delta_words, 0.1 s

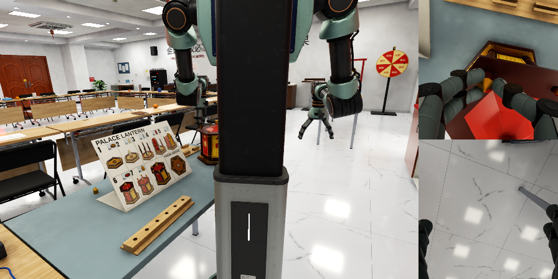R 525 326 1133, 0 100 0, -98 0 18, 126, tips 0 -75 146, 12 74 147, -12 74 147. L -56 283 1316, -4 100 -6, 42 7 90, 8, tips 0 13 143, 12 -12 145, -12 -13 145. Base. Camera 1249, -1 28 96, 100 3 0

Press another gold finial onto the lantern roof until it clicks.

R right 0i500500500m500500500 L down 4 close 8t500480489i500517493m500518492 B500500500
